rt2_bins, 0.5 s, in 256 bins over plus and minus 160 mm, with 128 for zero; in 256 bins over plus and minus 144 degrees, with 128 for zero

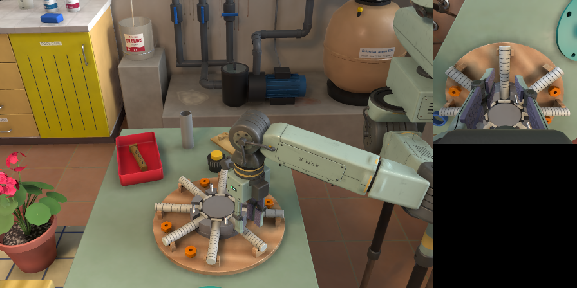R 601 237 89, 0 0 -100, 75 66 0, 36. Base. Camera 626 929 775, 5 -83 -56, -100 -4 -2

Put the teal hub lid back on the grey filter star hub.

0 152 186 139 128 128 150 113 128 128 128
